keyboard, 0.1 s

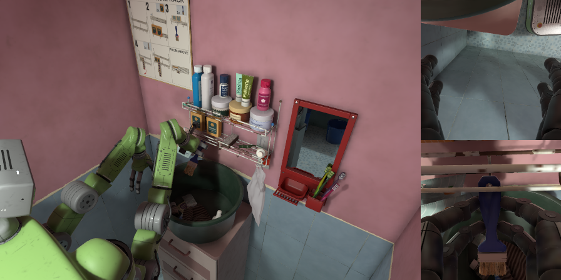R -57 698 923, 37 75 54, 82 1 -57, 21, tips 18 -19 146, 18 18 145, -18 15 146, -18 -15 146. L -315 853 889, 2 100 1, -48 1 -88, 126, tips 18 74 147, 18 -74 147, -18 -74 147, -18 74 147. Base. Camera 2055, -1 57 82, 100 1 0

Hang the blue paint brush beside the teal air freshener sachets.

R> d1 f3 w1 i1 l1 x15
